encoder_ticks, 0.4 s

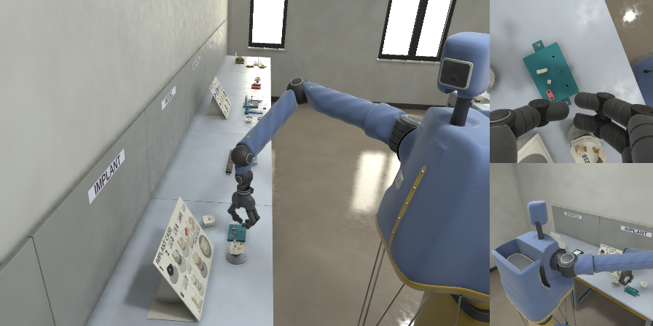R joints 97 53 -124 109 -67 -8 -7, 661 -406 102, -1 -11 -99, -88 47 -4, 5, tips 0 -14 158, 15 13 160, -15 14 159. Torso joints 835. Base. Camera 607 1045 1139, 3 -89 -45, -100 -6 4
3153,2648,639,3293,1282,1954,1970,5,0,-14,158,15,13,160,-15,14,159,835,0,0,2048

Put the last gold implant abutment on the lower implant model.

3165,2644,615,3255,1280,2012,1583,5,0,-14,158,15,13,160,-15,13,159,839,0,0,2048
